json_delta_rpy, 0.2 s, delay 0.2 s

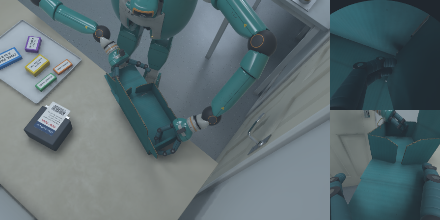R 367 74 866, 45 83 -34, 88 -46 4, 126, tips 0 -88 136, 12 82 144, -12 86 138. L 591 259 889, 53 -64 -55, 60 75 -30, 16, tips 0 44 145, 12 14 129, -12 8 134. Base. Camera 992 248 1963, -45 0 -89, -34 93 17

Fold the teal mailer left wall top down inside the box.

{"left": {"grip": 0.01}}
